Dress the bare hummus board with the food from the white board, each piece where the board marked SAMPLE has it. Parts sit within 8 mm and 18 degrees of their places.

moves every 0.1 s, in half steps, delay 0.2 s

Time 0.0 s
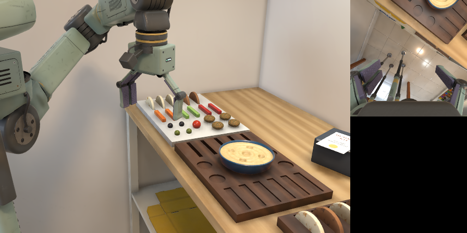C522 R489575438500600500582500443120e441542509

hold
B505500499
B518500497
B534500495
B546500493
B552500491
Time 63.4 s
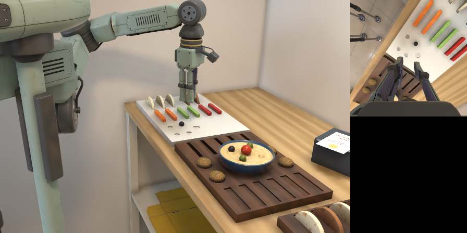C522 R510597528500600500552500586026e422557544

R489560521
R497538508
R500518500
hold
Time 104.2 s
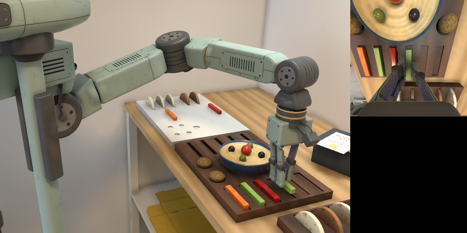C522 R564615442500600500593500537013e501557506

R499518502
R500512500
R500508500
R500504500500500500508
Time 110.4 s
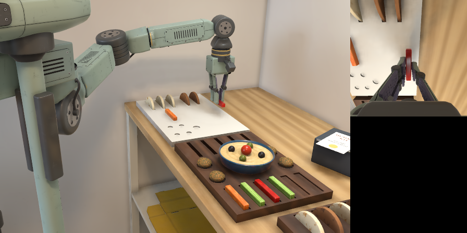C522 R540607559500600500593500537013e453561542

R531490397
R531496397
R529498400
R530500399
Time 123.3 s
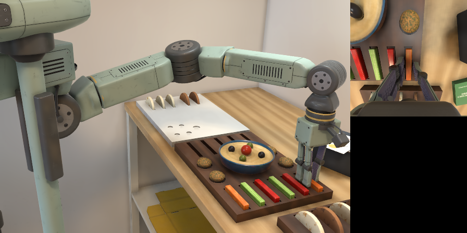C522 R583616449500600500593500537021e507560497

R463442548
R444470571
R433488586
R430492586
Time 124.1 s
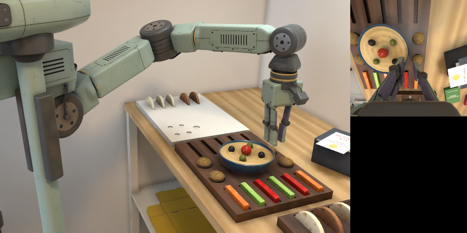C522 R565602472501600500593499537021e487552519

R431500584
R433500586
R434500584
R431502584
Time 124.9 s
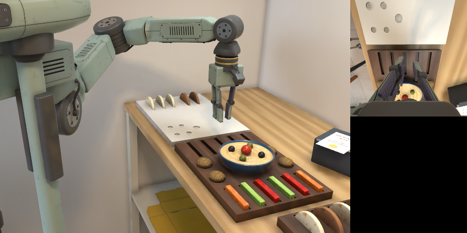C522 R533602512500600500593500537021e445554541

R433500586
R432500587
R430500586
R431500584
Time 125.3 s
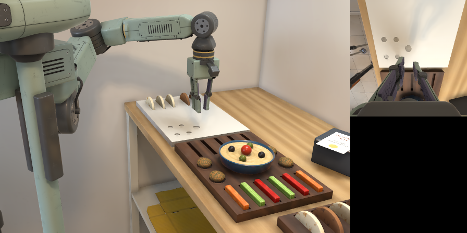C522 R518602530500600500593500537021e428557544

R433500586
R433502586
R430502586500498500500
R430502586e443494486
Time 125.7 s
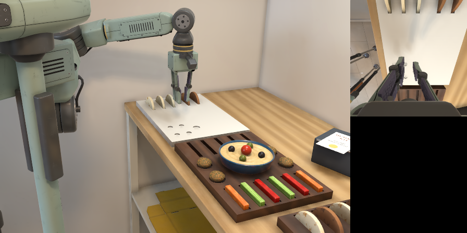C522 R503602549500600500593500537021e413560543

R431506584e451478481
R433512581
R438518577
R447524566
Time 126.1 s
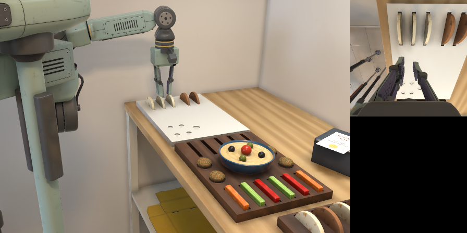C522 R488603567500600500593500537021e402559540

R464526543
R480522525
R495512509
R499504502
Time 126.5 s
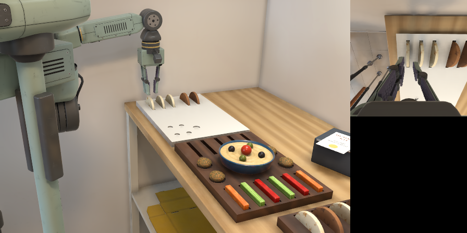C522 R478608579500600499593500537021e398562540

hold
hold
R502518501
R502534501
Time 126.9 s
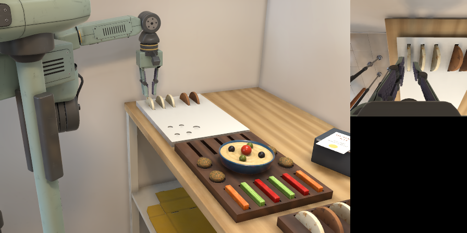C522 R478609580500600500593500538021e398562540

R500538500
R500530500
R500520500
R500510500
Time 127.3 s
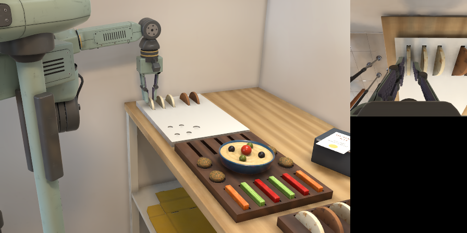C522 R478616580500600500593500537021e397566540

R500504500
hold
R500500500500500500487
hold
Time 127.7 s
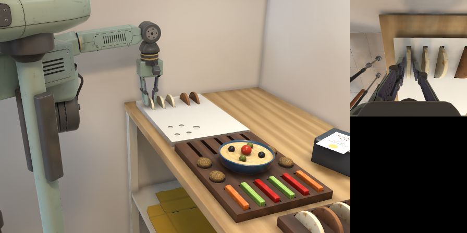C522 R478618580500600500593500538021e397567540

hold
hold
hold
hold
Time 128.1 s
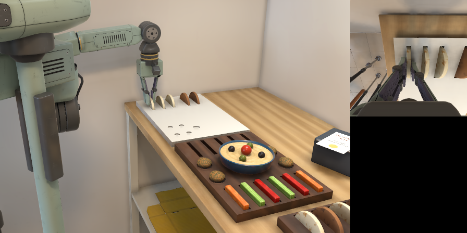C522 R478618580500600500593500537008e397567540

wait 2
R500484500
R500466500
R500438500
R503422492
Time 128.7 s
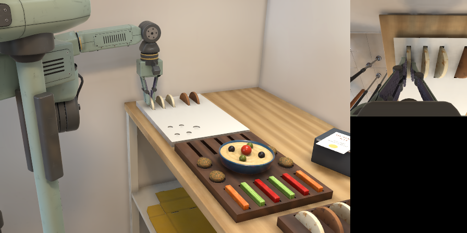C522 R478616580500600500593500538008e397565540

R518434459
R532460426
R540482409
R541490403
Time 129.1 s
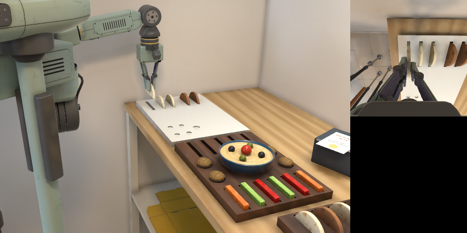C522 R479603576500600500593500538008e399559539

R542494401
R542498401
R541500403
R540500405
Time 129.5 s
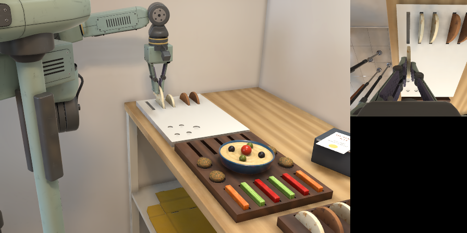C522 R489600554500600501593500538008e402554539

R541500403
R540500405
R541500403
R540502405
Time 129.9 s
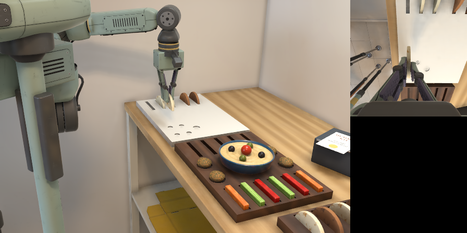C522 R497600536500600501593500538008e407551539

R540506405e563498508
R540510405e573512512
R538518408e576508507
R537526410
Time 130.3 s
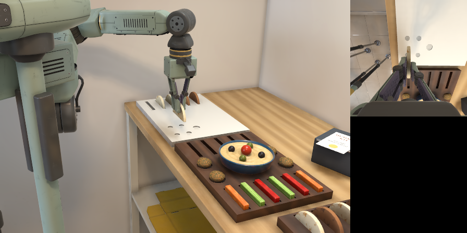C522 R507600512500600501593500538008e424549541

R533536424e568508500
R527544437500502500500e566536508
R517540461e546542510
R508528484498500499500
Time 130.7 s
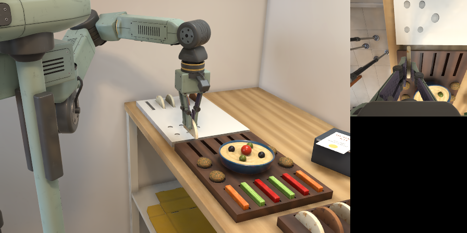C522 R514607494500600501593500537008e439552541

R500514496
hold
hold
hold
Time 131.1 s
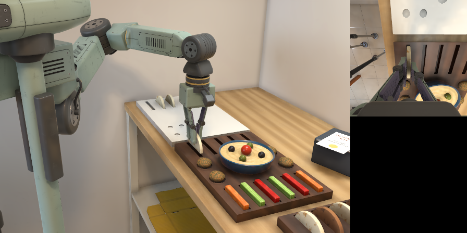C522 R516612490500600500593500537008e442555542

R500502500
R500508500
R500512500
R500512500
R499510502
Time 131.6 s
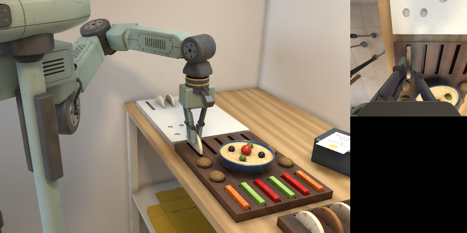C522 R516613490500600500593500537008e442556542

R499510502
R500512500
R500512500
R498508499
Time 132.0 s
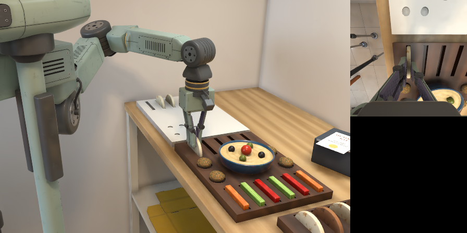C522 R516616490500600500593500537008e442557543

hold
R500500500
hold
hold
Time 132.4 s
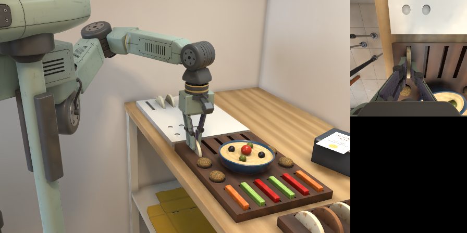C522 R515617490500600500593500537008e442557543

R500500500500498500509
hold
R500500500500500500500
hold
hold
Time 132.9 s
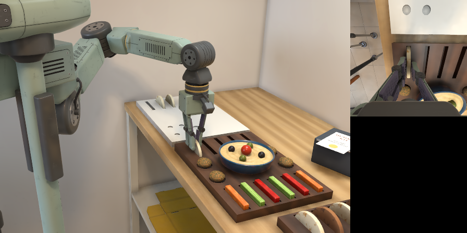C522 R515617490500600500593500538017e442557543

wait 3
R500484500
R500462500
R500432500
R500414507
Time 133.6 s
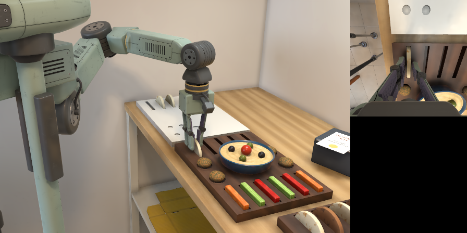C522 R516615490500600500593500538017e441555542

R497428543
R496456582500500500503
R496478606
R495488610
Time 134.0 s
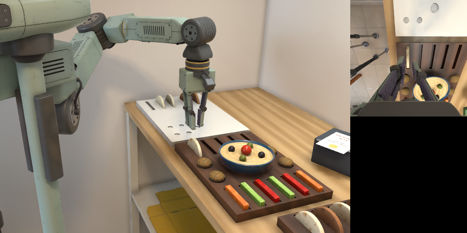C522 R515600494500600500593500538017e439551541

R494494612
R494498612
R495500610502500501500
R495500610
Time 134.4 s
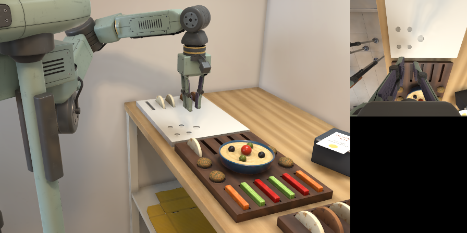C522 R514597520500600499593500538020e428556543

R496502608
R495502610e489484495
R495502610e497476493
R494500612
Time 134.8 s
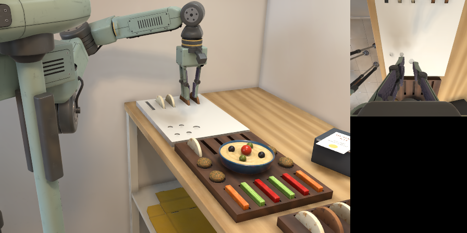C522 R513597544500600499593501537020e425556544

R498504609
R498510609
R497518611
R496526606
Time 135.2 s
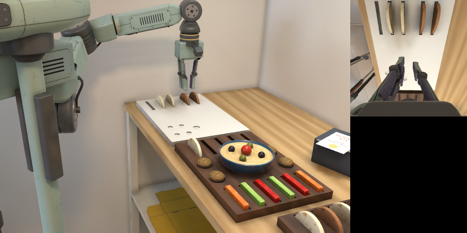C522 R512597564500600499593501538020e427556544

R497538592
R499546574
R501544548
R502534523
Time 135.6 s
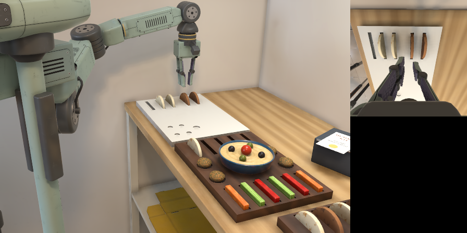C522 R511604589500600499593501538020e435561545

R500520507
hold
hold
hold
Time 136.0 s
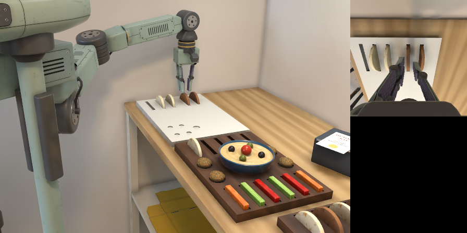C522 R511610593500600500593500538020e436564545

R499516497
R499532497
R498536499
R500530500
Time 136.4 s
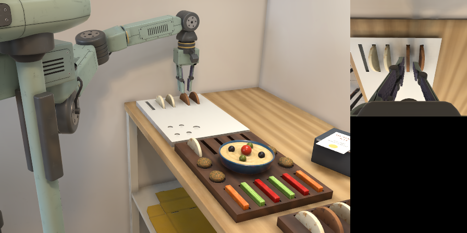C522 R510612593500600500593500538020e435565546

R501518498
R501510498
hold
R499502502
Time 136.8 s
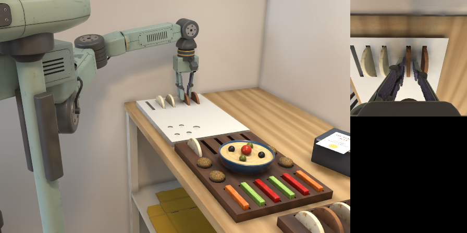C522 R511617593500600500593500537020e434567546

R499500502500502500488
R500500500
R500500500500500500500
hold
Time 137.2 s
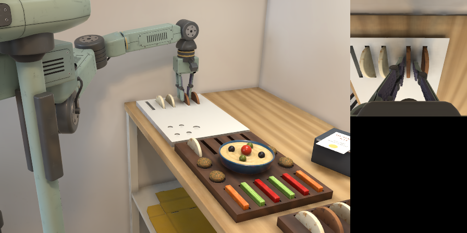C522 R510618593500600500593500537019e434568546

R500500500
hold
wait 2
R500484500
R500466500
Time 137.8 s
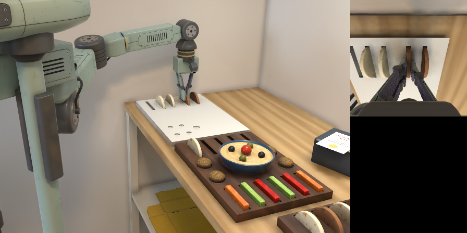C522 R510618593500600500593500537008e434568546

R499438497
R503420488
R508434453
R513462419
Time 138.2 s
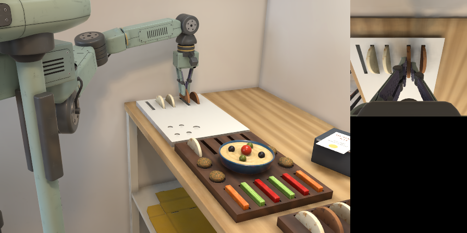C522 R510608593500600500593500537008e435562545

R514482401
R516490395
R517494393
R517498393
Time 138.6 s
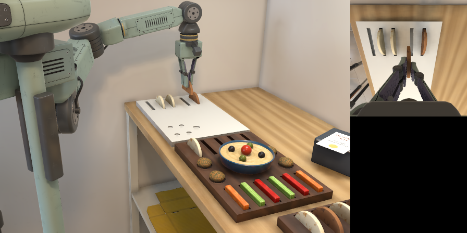C522 R513600575500600501593500537008e430558544

R517500393
R516502395
R517502397
R517500393
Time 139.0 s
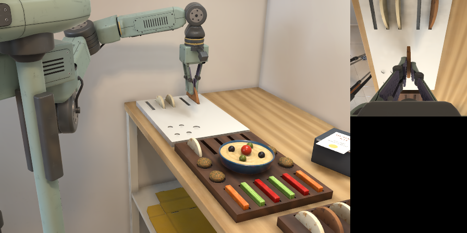C522 R516599555500600501593500537008e428556544

R517500393
R516502395
R518504396
R519508394
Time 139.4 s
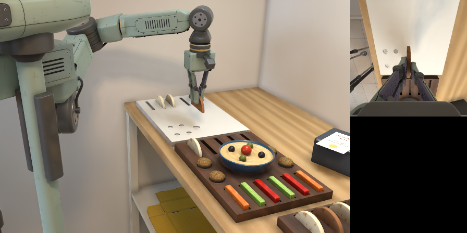C522 R520599530500600501593500537008e433553542

R518518396
R514528401
R512536416
R510542431
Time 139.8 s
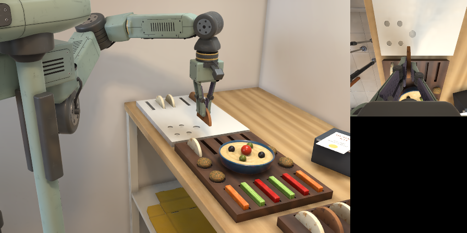C522 R524602507500600501593500537008e442551541

R507540458
R503530483
R500516496
hold
